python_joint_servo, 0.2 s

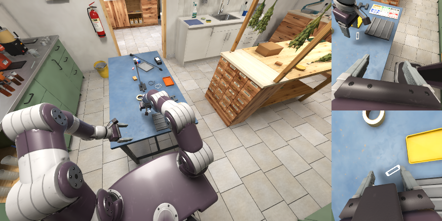R joints -4 52 47 37 5 22 8, 633 -145 64, 37 6 -93, -14 -98 -12, 73. L joints 1 26 33 106 78 44 15, 405 43 183, 6 -68 -73, -100 0 -8, 94. Torso joints 800. Camera 10 -33 848, 53 -27 -80, -45 -89 0
right.servo_j([-0.063, 0.902, 0.823, 0.654, 0.090, 0.376, 0.147])
right.gripper.move(0.073)
left.servo_j([0.017, 0.447, 0.581, 1.843, 1.362, 0.768, 0.266])
left.gripper.move(0.094)
torso.move(0.800)

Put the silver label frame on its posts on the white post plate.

right.servo_j([-0.041, 0.936, 0.806, 0.618, 0.146, 0.420, -0.193])
